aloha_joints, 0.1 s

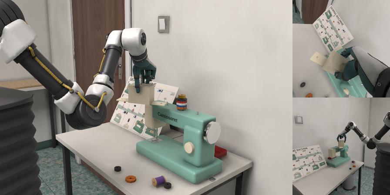R joints 26 24 115 30 -100 3, 506 -307 323, 0 0 -100, 99 17 0, 53, tips 15 14 124, 24 81 125, 6 82 125, -10 43 56, -22 41 51. Torso joints 400. Base. Camera -429 -879 559, 84 49 -24, 51 -86 1
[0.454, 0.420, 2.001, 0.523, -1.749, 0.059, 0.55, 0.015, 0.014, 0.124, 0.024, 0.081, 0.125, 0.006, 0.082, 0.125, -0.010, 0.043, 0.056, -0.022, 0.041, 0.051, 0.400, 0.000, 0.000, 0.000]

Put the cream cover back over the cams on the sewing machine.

[0.546, 0.460, 1.926, 0.463, -1.782, 0.148, 0.39, 0.016, 0.036, 0.120, 0.023, 0.070, 0.124, 0.006, 0.070, 0.123, -0.010, 0.044, 0.056, -0.021, 0.041, 0.051, 0.400, 0.000, 0.000, 0.000]
